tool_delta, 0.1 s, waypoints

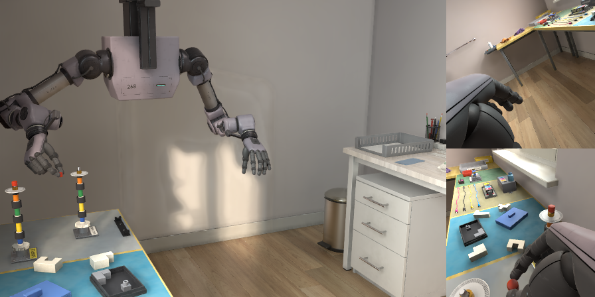R -509 412 1460, 61 79 -6, -26 13 -96, 4, tips 15 31 124, 21 57 125, 5 44 69, -11 41 62, -27 38 56. L 105 518 1853, -7 96 -26, -38 22 90, 96, tips 15 12 123, 26 -105 124, 5 -106 125, -16 -106 122, -40 -102 103. Base. Camera 1379, 0 22 97, 100 0 0

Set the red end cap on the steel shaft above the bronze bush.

R527490494504500496496t500502500i500497499m500500500r500500500l500500500 L500500500499500500500 B500500500
